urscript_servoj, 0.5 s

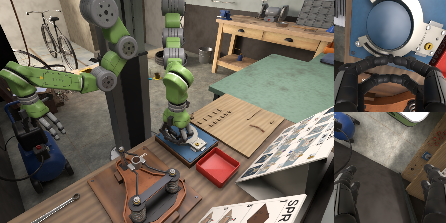R joints 92 -29 61 85 111 158 -10, 69 -525 844, 0 0 -100, 87 50 0, 126, tips 18 -74 147, 18 74 147, -18 74 147, -18 -74 147. L joints -43 29 33 42 132 132 9, 487 -180 862, 0 0 -100, 97 24 0, 7, tips 19 12 131, 18 -11 131, -18 -6 129, -18 6 129. Torso joints 679. Base. Camera 838 -564 1365, -59 57 -58, 69 72 1
servoj([1.6060, -0.5095, 1.0623, 1.4758, 1.9460, 2.7507, -0.1832]) # right
rq_move(0) # right
set_thumb([0.018, -0.074, 0.147]) # right
set_index([0.018, 0.074, 0.147]) # right
set_middle([-0.018, 0.074, 0.147]) # right
set_ring([-0.018, -0.074, 0.147]) # right
servoj([-0.7461, 0.5142, 0.5719, 0.7384, 2.3026, 2.2989, 0.1506]) # left
rq_move(242) # left
set_thumb([0.019, 0.012, 0.131]) # left
set_index([0.018, -0.011, 0.131]) # left
set_middle([-0.018, -0.006, 0.129]) # left
set_ring([-0.018, 0.006, 0.129]) # left
set_torso([0.679])
set_base([0.000, 0.000, 0.0000])

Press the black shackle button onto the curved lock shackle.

servoj([-0.7456, 0.5122, 0.5637, 0.7420, 2.3102, 2.2872, 0.1581]) # left
rq_move(255) # left
set_thumb([0.019, 0.005, 0.127]) # left
set_index([0.018, -0.001, 0.125]) # left
set_middle([-0.018, 0.000, 0.125]) # left
set_ring([-0.018, 0.000, 0.126]) # left
set_base([0.000, 0.000, 0.0001])
